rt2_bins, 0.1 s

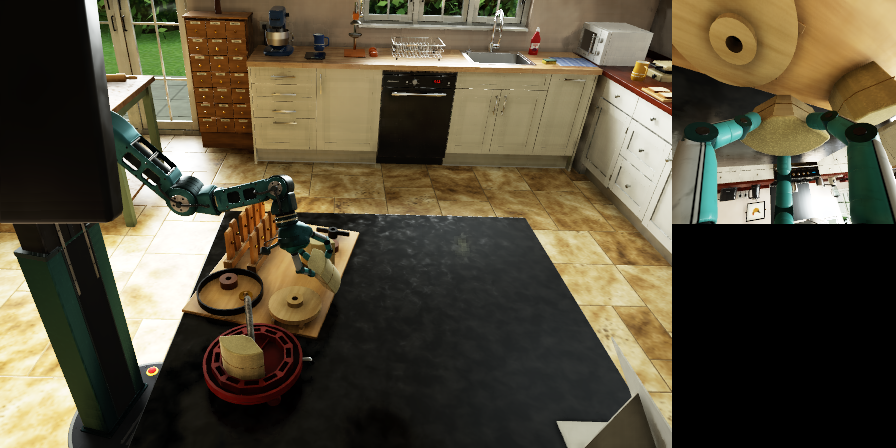R 670 64 137, 41 31 -86, 1 94 34, 61, tips 0 -40 152, 33 19 152, -33 19 152. Base. Camera 977 -1010 952, -19 83 -53, 97 24 2

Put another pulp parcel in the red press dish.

0 133 122 131 142 124 102 176 128 128 128 128 128 128 128 128 128 128 128 128
